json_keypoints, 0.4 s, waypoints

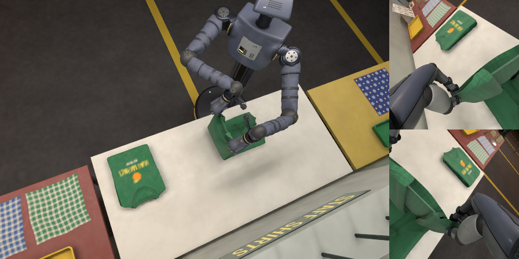R 499 58 306, -15 6 -99, 92 -37 -16, 1, tips 15 30 124, 21 46 124, 3 47 125, -13 47 122, -28 49 109. L 618 233 306, -12 10 -99, -79 59 16, 0, tips 14 -35 124, 21 -48 125, 8 -49 126, -13 -47 122, -27 -49 109. Base. Camera 1143 148 1584, -35 -11 -93, -55 83 11
{"right": {"points": [516.2, 50.6, 424.5, 489.0, 61.9, 307.7, 508.4, 54.1, 304.4], "thumb": [15.3, 30.3, 123.9], "index": [20.9, 46.4, 124.2], "middle": [3.4, 46.7, 125.4], "ring": [-12.7, 46.9, 121.6], "little": [-27.9, 48.5, 109.3]}, "left": {"points": [632.5, 221.2, 424.2, 610.0, 239.1, 307.3, 625.8, 227.3, 304.1], "thumb": [14.2, -34.6, 123.8], "index": [21.3, -48.5, 125.1], "middle": [8.2, -49.1, 125.5], "ring": [-12.5, -46.6, 121.8], "little": [-27.3, -49.4, 109.0]}, "base": [0.0, 0.0, 0.000]}

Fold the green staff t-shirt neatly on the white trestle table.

{"right": {"points": [547.5, 38.0, 425.2, 521.8, 50.0, 308.1, 540.0, 42.3, 305.1], "thumb": [19.0, 64.0, 109.5], "index": [18.9, 29.3, 115.1], "middle": [5.3, 37.4, 119.9], "ring": [-12.7, 47.4, 121.5], "little": [-27.8, 48.5, 109.3]}, "left": {"points": [668.3, 206.6, 424.6, 645.7, 224.9, 307.7, 661.2, 212.8, 304.5], "thumb": [19.0, -68.3, 108.4], "index": [18.4, -28.9, 114.5], "middle": [4.9, -39.5, 119.8], "little": [-27.3, -49.3, 109.0]}, "base": [-28.6, -0.3, 0.024]}
